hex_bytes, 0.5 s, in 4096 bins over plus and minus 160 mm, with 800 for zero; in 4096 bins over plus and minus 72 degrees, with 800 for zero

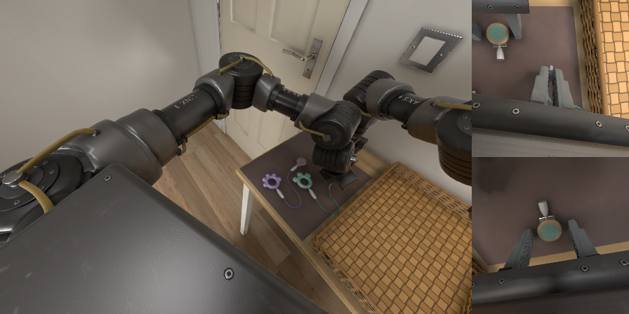R 359 517 403, 0 100 0, -58 0 82, 53. L 336 491 295, 54 82 19, 33 0 -94, 9. Base. Camera 533, 0 79 61, 100 0 0

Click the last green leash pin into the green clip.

8097FB80E800801809CCF800800800800800800FFF800800800
